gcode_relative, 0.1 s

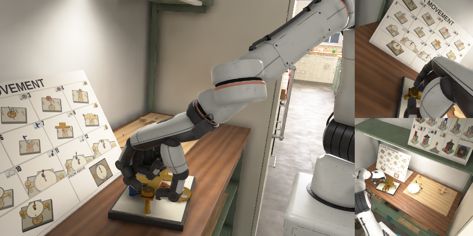R 453 460 61, 6 0 -100, 100 1 6, 16, tips 24 40 155, 24 93 157, 9 62 105, -14 57 94, -30 55 85. Camera 186 929 390, 40 -87 -29, -90 -43 7

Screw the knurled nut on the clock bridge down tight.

G91 G1 X-1.0 Y1.9 Z-0.9 A-0.1 B0.2 C8.7 S16.0
